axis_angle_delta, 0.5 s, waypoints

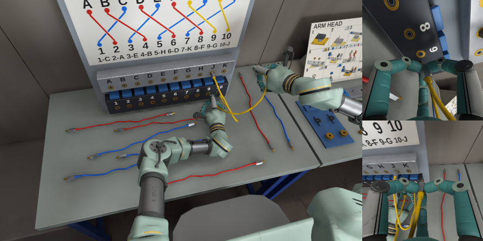R 594 -259 1133, 87 13 -48, -19 -81 -56, 9, tips 0 -15 131, 10 5 131, -10 5 131. L 667 -136 923, 98 -18 -6, 8 11 99, 9, tips 0 15 131, 12 -4 130, -11 -4 131. Base. Camera 74 168 1698, 55 -16 -82, -23 -97 3

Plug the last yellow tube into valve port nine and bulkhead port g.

right position: 0.0 0.0 0.0; rotation: 0.49 0.87 0.07 0.4; gripper: 0.0; thumb: 0.0 0.9 -0.6; index: -1.3 -1.1 -1.4; middle: 1.3 -0.8 -1.1
left position: 2.2 0.1 0.0; rotation: -0.33 0.03 -0.95 9.3; gripper: 0.0; thumb: 0.0 -0.7 -0.4; index: -1.2 0.8 -1.2; middle: 0.9 0.6 -0.6
base: 0.0 0.0 0.0
